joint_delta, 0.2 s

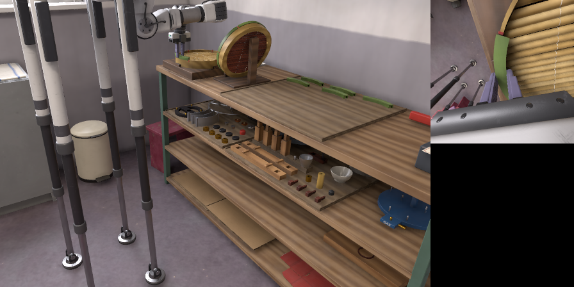R joints 6 95 -96 99 -85 83 3, 620 356 918, -1 0 -100, 100 -2 -1, 18. Torso joints 672. Base. Camera -397 -1376 1365, 53 72 -44, 81 -58 2

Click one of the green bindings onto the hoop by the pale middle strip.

R500499498498497499500490 B500500500
